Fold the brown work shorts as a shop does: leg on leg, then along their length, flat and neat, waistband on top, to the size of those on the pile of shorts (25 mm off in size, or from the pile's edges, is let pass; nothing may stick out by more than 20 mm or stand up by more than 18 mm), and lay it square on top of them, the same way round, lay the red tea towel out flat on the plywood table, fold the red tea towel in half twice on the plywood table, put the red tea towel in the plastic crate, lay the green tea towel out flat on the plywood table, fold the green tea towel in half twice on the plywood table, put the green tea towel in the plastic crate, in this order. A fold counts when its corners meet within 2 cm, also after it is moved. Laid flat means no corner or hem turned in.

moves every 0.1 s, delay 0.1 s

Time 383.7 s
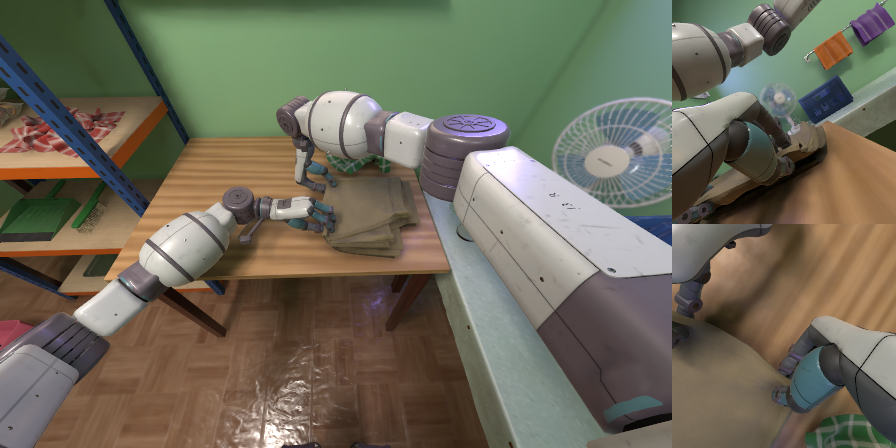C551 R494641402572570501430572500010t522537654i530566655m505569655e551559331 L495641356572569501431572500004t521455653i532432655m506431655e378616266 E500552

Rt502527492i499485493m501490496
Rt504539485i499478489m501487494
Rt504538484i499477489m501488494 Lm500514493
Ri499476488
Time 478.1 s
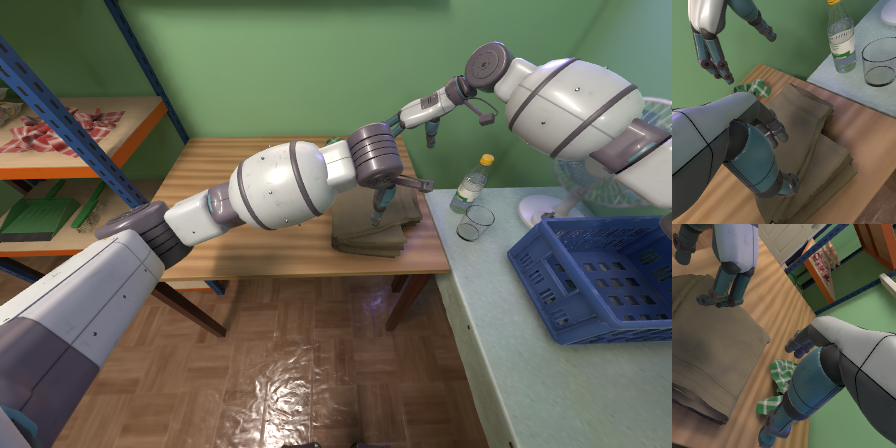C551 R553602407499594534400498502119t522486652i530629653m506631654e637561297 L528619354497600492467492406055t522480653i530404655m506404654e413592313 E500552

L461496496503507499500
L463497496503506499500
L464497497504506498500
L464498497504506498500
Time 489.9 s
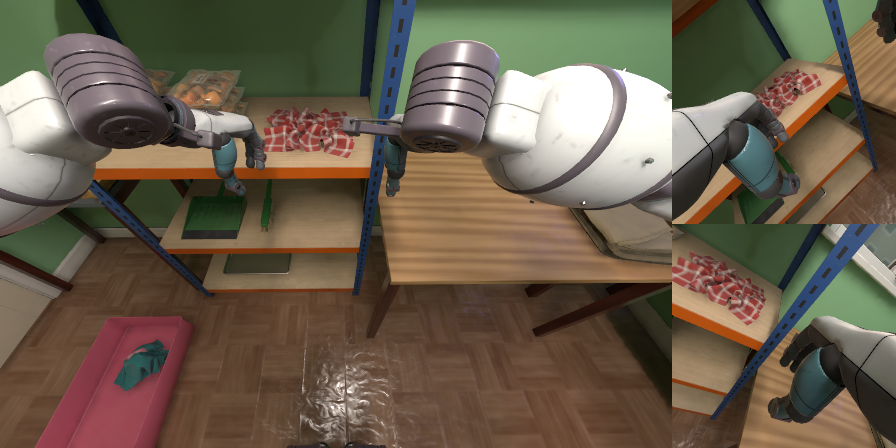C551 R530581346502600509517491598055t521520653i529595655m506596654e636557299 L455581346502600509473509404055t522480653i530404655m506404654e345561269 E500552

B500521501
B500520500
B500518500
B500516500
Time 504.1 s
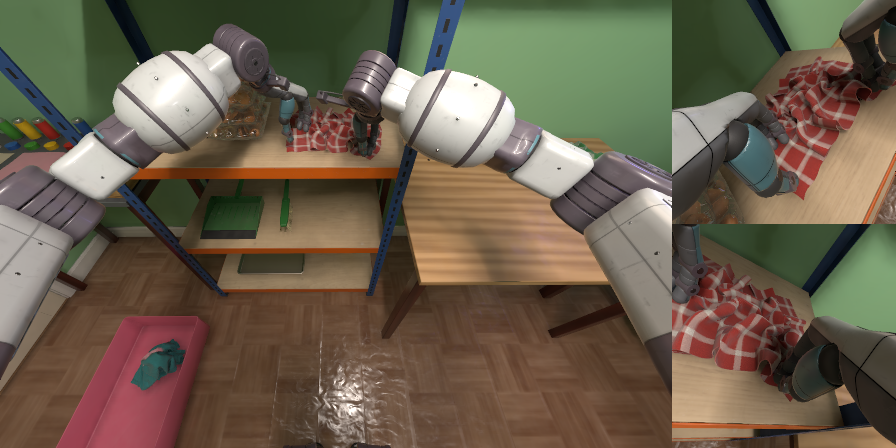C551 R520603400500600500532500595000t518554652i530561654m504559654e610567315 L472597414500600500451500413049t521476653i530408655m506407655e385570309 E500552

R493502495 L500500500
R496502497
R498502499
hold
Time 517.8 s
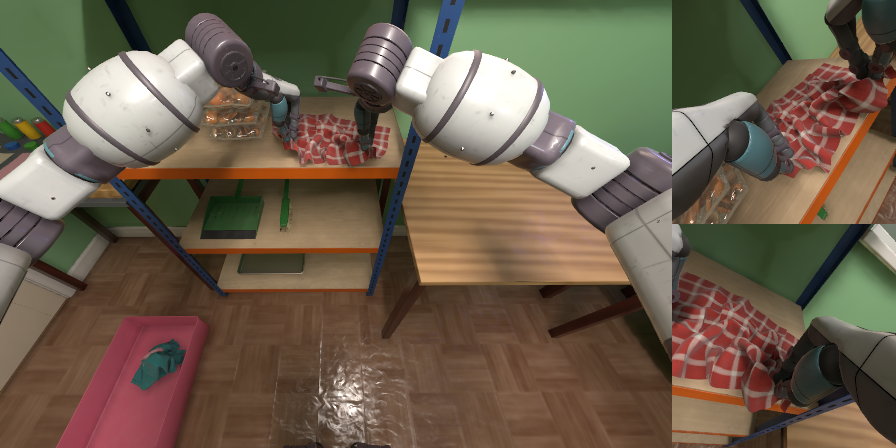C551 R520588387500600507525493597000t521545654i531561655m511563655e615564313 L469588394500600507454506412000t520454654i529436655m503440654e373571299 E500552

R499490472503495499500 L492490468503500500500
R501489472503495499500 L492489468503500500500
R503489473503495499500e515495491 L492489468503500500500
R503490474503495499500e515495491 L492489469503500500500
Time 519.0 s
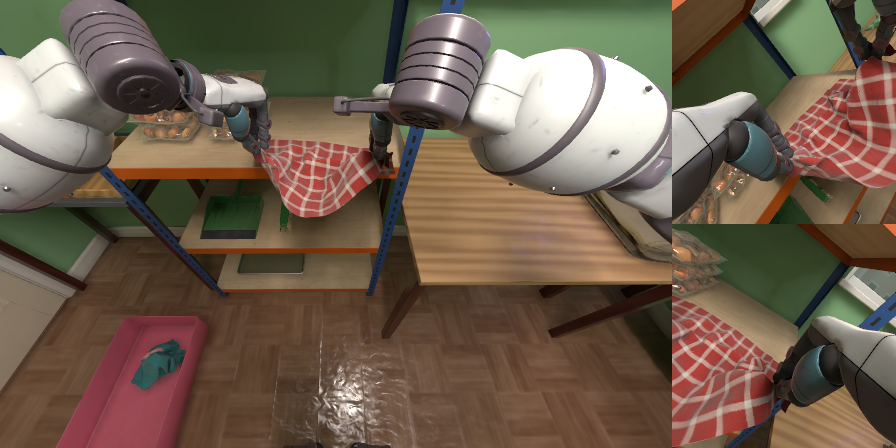C551 R523572358500597523504477597000t521545654i531561655m511563655e631559302 L460572359500597524454521414000t520454654i529436655m504440654e351564277 E500552

R504476481505495498500e510485494 L493477478505500500500
R504476482505495498500e510485494 L493476479505500500500
R505474483505495498500e510485494 L493473480505500500500
R505473483505495498500e508486495 L494472481505501501500
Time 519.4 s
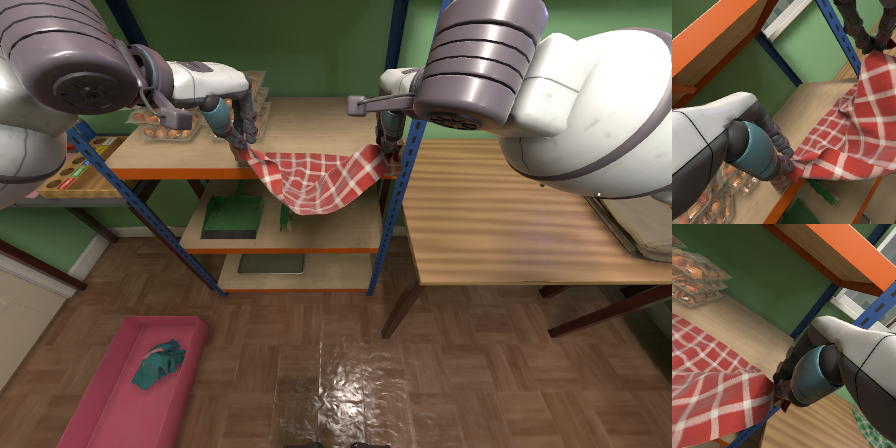C551 R525562351501595531497469595000t521545654i531561654m511563655e635554300 L457562351500595531455528415000t520454654i529436655m504441654e346559270 E500552

R505472484505495498500e510485494 L494471482506500501500
R505470486506495499500e511484492 L494471484506500500500
R504474489505496499500 L494471485505500500500
R502485494 L495474486505500500500
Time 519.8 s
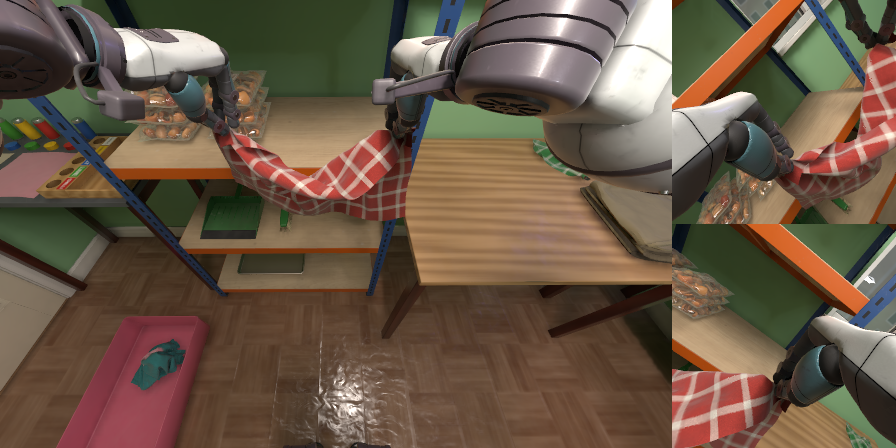C551 R527550345500592539489461592000t521545654i531561654m511563655e639548297 L454550344500592539454535418000t520455654i529436655m504441653e342553265 E500552

L496483492
L498494498m503510495
hold
hold
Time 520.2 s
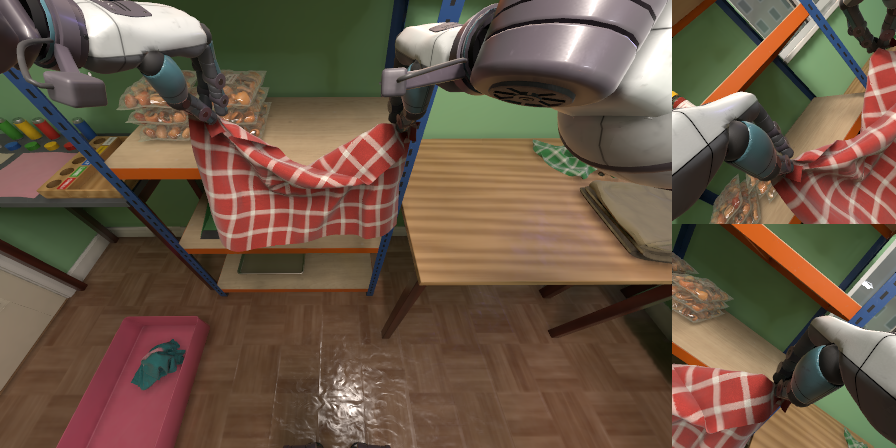C551 R527548344500592540488460591000t521545654i531561654m511563655e640546297 L453544341500591542454537419000t520455654i529436655m504441653e340550263 E500552

hold
R500499499
hold
hold
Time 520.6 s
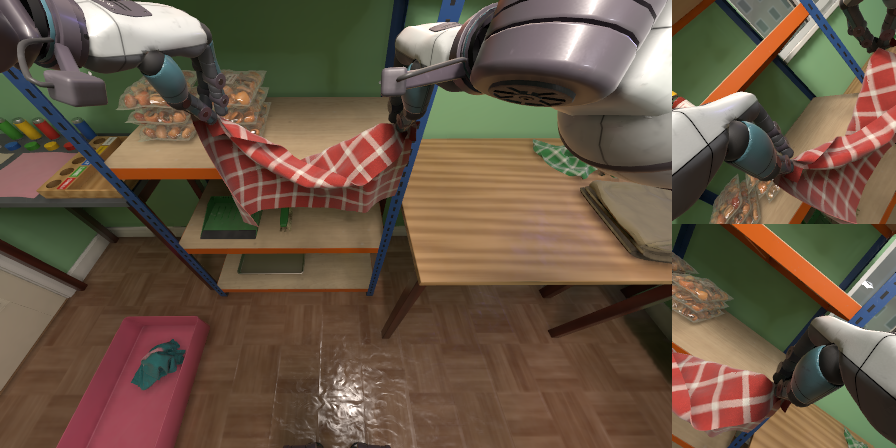C551 R527548344500592540488460591000t521545654i531561654m511563655e640546297 L453544342500591542454537419000t520455654i529436655m504441653e340550263 E500552

hold
hold
hold
hold
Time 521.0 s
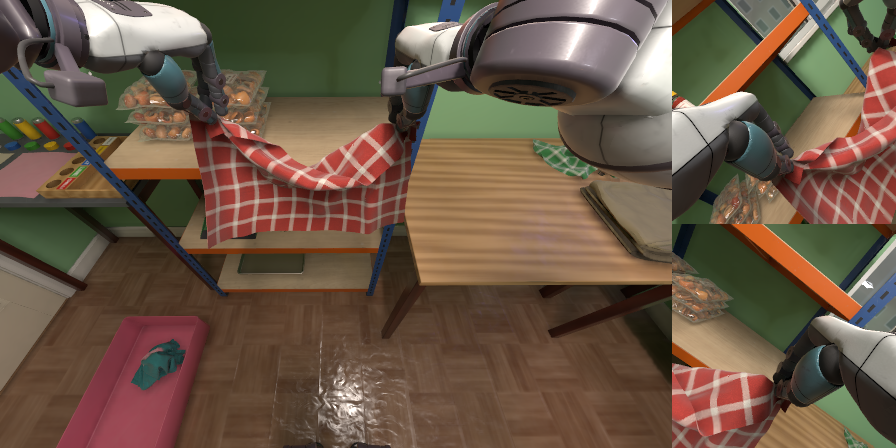C551 R527548344500592540488461591000t521545654i531561654m511563655e640546297 L453544342500591542454537419000t520455654i529436655m504441653e340550263 E500552

hold
hold
hold
hold
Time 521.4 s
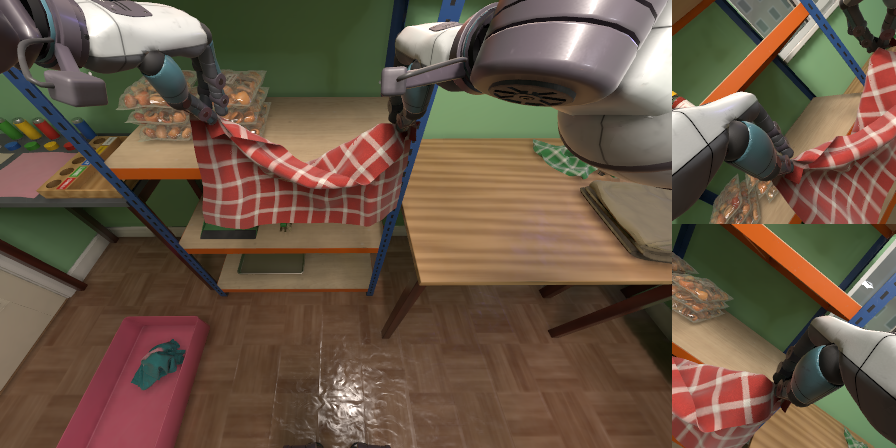C551 R527548344500592540488461591000t521545654i531561654m511563655e640546297 L453544342500591542454537419000t520455654i529436655m504441653e340550263 E500552

hold
hold
hold
hold
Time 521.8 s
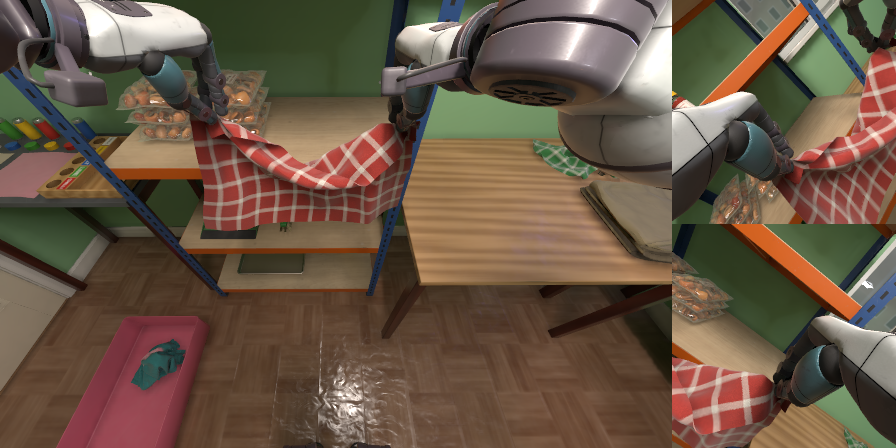C551 R527548344500592540488461591000t521545654i531561654m511563655e640546297 L453544342500591542454537419000t520455654i529436655m504441653e340550263 E500552

hold
hold
hold
hold
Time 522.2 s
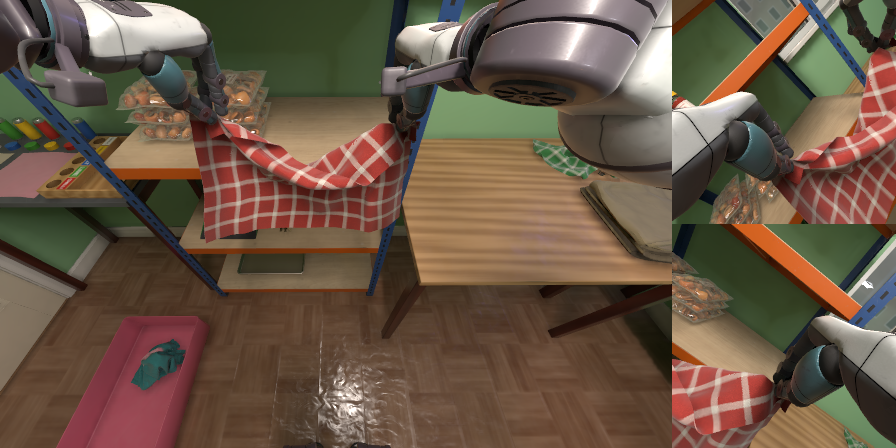C551 R527548344500592540488461591000t521545654i531561654m511563655e640546297 L453544342500591542454537419000t520455654i529436655m504441653e340550263 E500552

hold
hold
hold
hold
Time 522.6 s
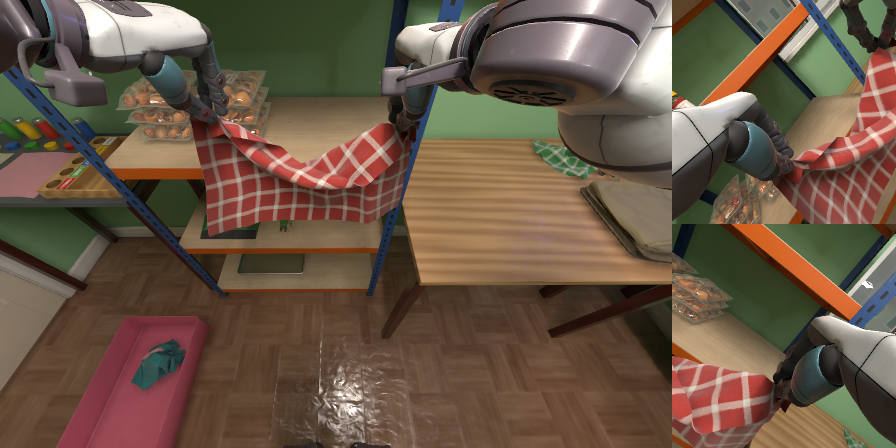C551 R527548344500592540488461591000t521545654i531561654m511563655e640546297 L453544342500591542454537419000t520455654i529436655m504441653e340550263 E500552

hold
hold
hold
hold
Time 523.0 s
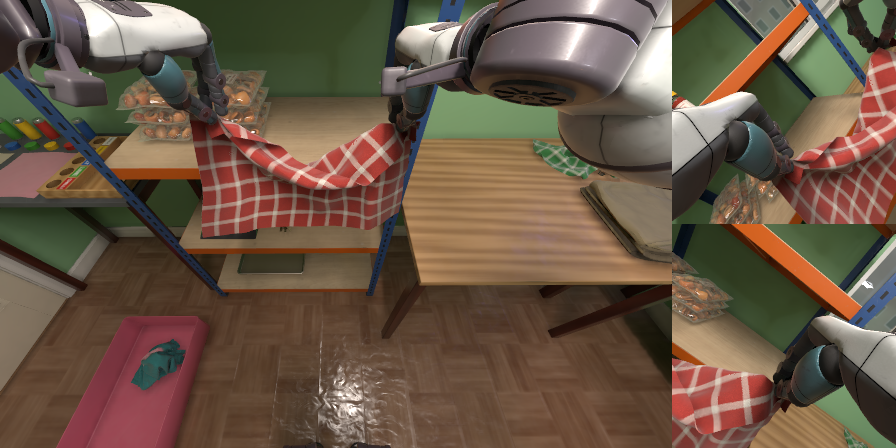C551 R527548344500592540488461591000t521545654i531561654m511563655e640546297 L453544342500591542454537419000t520455654i529436655m504441653e340550263 E500552

hold
hold
hold
hold
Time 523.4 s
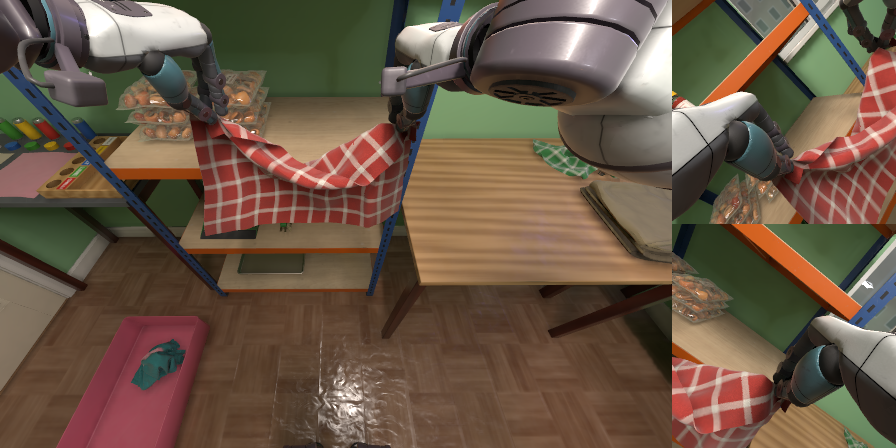C551 R527548344500592540488461591000t521545654i531561654m511563655e640546297 L453544342500591542454537419000t520455654i529436655m504441653e340550263 E500552

hold
hold
B500498500
B500496500
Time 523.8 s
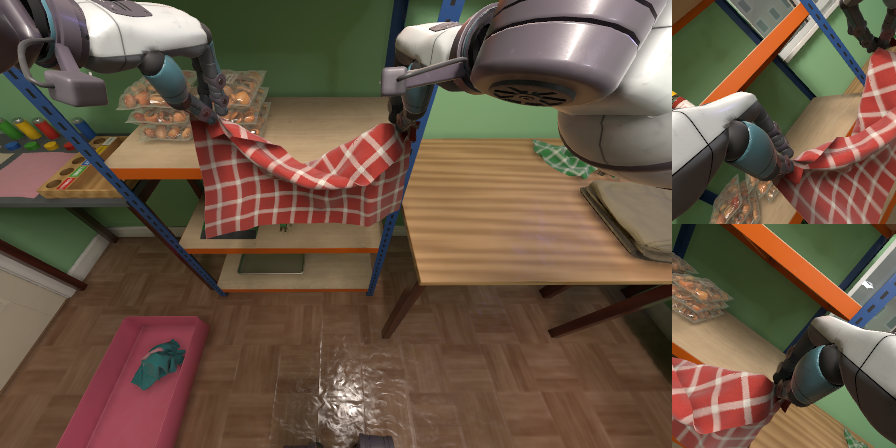C551 R527548344500592540488461591000t521545654i531561654m511563655e640546297 L453544342500591542454537419000t520455654i529436655m504441653e340550263 E500552

R501500500500499500500 B499494500
B499492500
B499489500
B499487500
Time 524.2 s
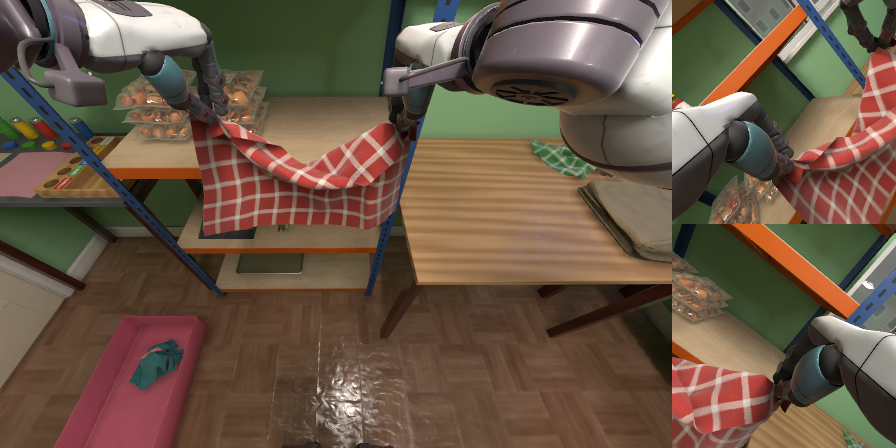C551 R527548344500592540487461591000t521545654i531561654m511563655e640546297 L453544342500591542454537419000t520455654i529436655m504441653e340550263 E500552

B498485500
B498483500
B498480500
B498478500
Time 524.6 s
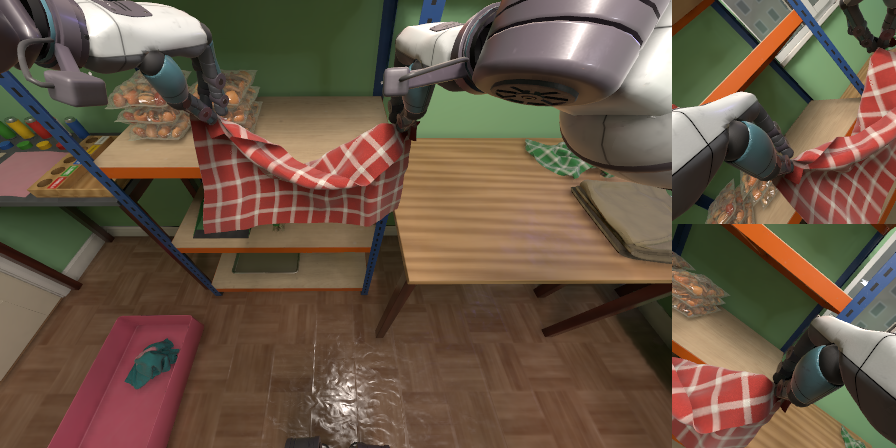C551 R527548344500592540487461591000t521545654i531561654m511563655e640546296 L453544342500591542454537419000t520455654i529436655m504441653e340550263 E500552

B498476500
B498474500
B498472501
B497471501
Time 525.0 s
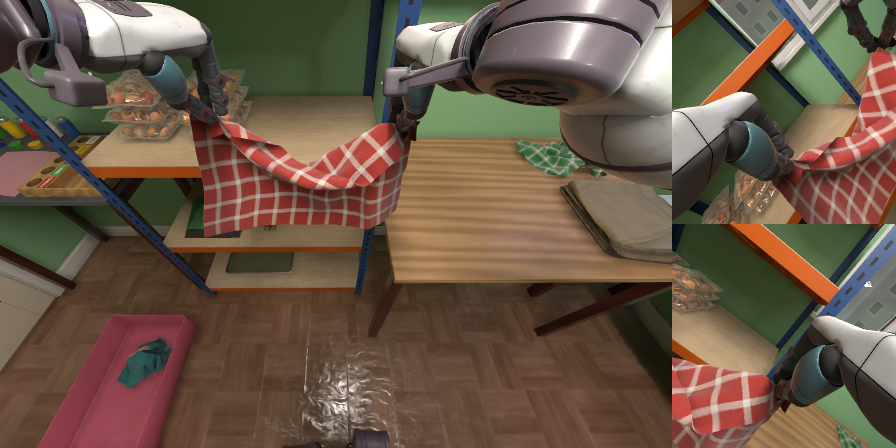C551 R527548344500592540487461591000t521545654i531561654m511563655e639546297 L453544342500591542454537419000t520455654i529436655m504441653e339550263 E500552

B497469500
B497467500
B497465500
B496464500
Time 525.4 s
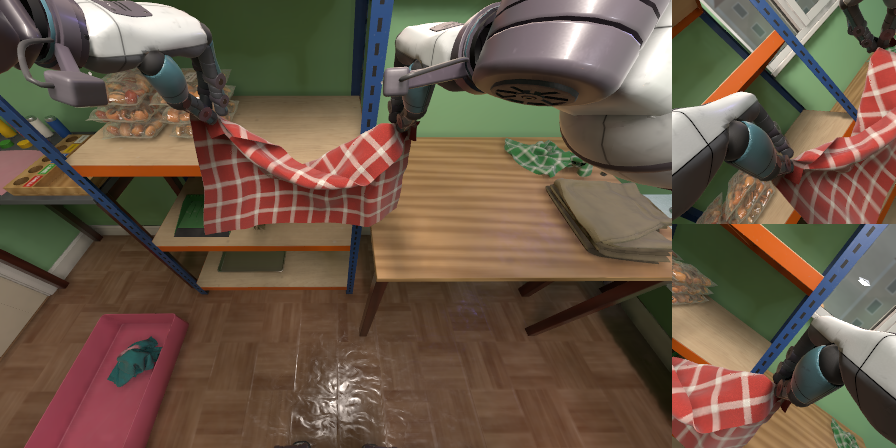C551 R527548344500592540487461591000t521545654i531561654m511563655e639546297 L453544342500591542454537419000t520455654i529436655m504441653e339550263 E500552

B496463500
B496462501
B497461501
B497460500
